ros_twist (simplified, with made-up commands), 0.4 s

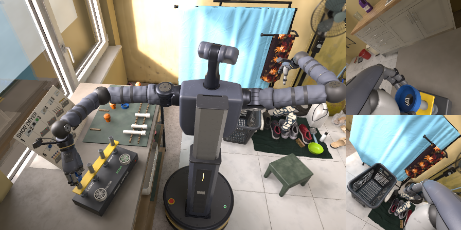R 411 -459 262, 0 0 -100, 100 0 0, 96, tips 15 -12 123, 21 106 124, 4 106 125, -13 107 122, -28 104 102. L -371 572 220, 0 0 -100, 88 48 0, 48, tips 16 -16 124, 24 -79 125, 6 -78 125, -10 -43 56, -22 -42 51. Base. Camera -861 75 1113, 71 9 -70, 11 -99 -1

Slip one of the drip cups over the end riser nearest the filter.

right_twist: {linear: {x: 0.000, y: 0.000, z: 0.000}, angular: {x: 0.00, y: 0.00, z: 0.00}}
right_gripper: {position: 0.096}
right_thumb: {thumb_x: 0.000, thumb_y: 0.000, thumb_z: 0.000}
right_index: {index_x: 0.000, index_y: 0.000, index_z: 0.000}
right_middle: {middle_x: 0.000, middle_y: 0.000, middle_z: 0.000}
right_ring: {ring_x: 0.000, ring_y: 0.000, ring_z: 0.000}
right_little: {little_x: 0.000, little_y: 0.000, little_z: 0.000}
left_twist: {linear: {x: 0.000, y: 0.005, z: -0.012}, angular: {x: 0.00, y: 0.00, z: 0.00}}
left_gripper: {position: 0.033}
left_thumb: {thumb_x: 0.000, thumb_y: 0.000, thumb_z: 0.000}
left_index: {index_x: 0.000, index_y: 0.000, index_z: 0.000}
left_middle: {middle_x: 0.000, middle_y: 0.000, middle_z: 0.000}
left_ring: {ring_x: 0.000, ring_y: 0.000, ring_z: 0.000}
left_little: {little_x: 0.000, little_y: 0.000, little_z: 0.000}
cmd_vel: {linear: {x: 0.000, y: 0.000}, angular: {z: 0.000}}
